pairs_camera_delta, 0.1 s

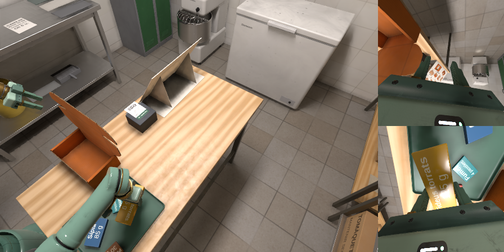R -222 288 797, 0 58 81, -97 -21 14, 57. L -691 -107 949, 57 25 78, -40 -74 54, 50. Base. Camera 911, 0 -59 -81

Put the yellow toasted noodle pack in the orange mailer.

R: position x=-6 y=-8 z=+0 rotation rx=+0.0 ry=-5.6 rz=-7.7 grip=-10 | L: position x=+0 y=+0 z=+0 | base forward=+0 left=+0 turn_left=+0.0
